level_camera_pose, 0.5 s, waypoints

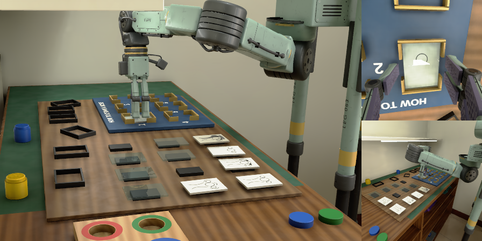R -109 362 1370, 4 99 -16, 27 -16 -95, 69. Base. Camera 1209, 1 27 96, 100 -2 0
R473591592504599484527484405069 B500500500

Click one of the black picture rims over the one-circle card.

R472586590504599485526484405070
